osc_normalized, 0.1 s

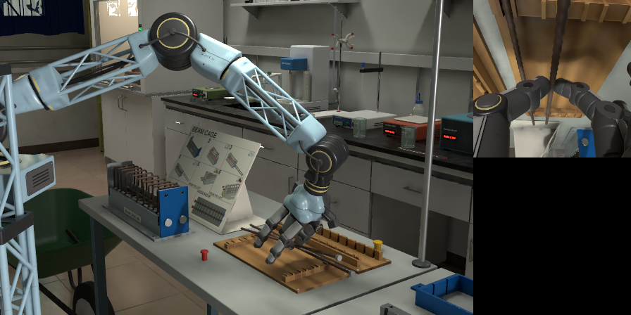R 235 -743 59, 29 28 -91, -68 73 0, 1, tips 0 -14 174, 30 99 175, 0 11 176, -30 96 175. Base. Camera -1214 -828 621, 96 16 -23, 16 -99 0

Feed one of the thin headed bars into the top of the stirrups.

[-0.036, 0.037, 0.070, 0.005, 0.002, 0.000, 1.00, 0.000, 0.000, 0.000, 0.000, 0.000, 0.000, 0.000, 0.000, 0.000, 0.000, 0.000, 0.000, 0.000, 0.000, 0.000]
